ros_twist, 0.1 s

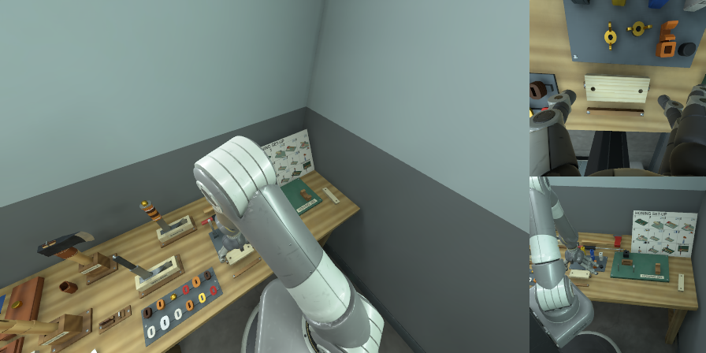R 325 319 71, 1 -1 -100, 63 -78 1, 144, tips 0 -85 176, 30 122 159, 0 83 178, -30 122 159. Base. Camera 19 165 917, 68 7 -73, 10 -99 0

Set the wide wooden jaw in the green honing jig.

twist: {linear: {x: -0.001, y: 0.006, z: -0.074}, angular: {x: 0.00, y: 0.00, z: 0.00}}
gripper: {position: 0.144}
thumb: {thumb_x: 0.000, thumb_y: 0.000, thumb_z: 0.000}
index: {index_x: 0.000, index_y: 0.000, index_z: 0.000}
middle: {middle_x: 0.000, middle_y: 0.000, middle_z: 0.000}
ring: {ring_x: 0.000, ring_y: 0.000, ring_z: 0.000}
cmd_vel: {linear: {x: 0.000, y: 0.000}, angular: {z: 0.00}}
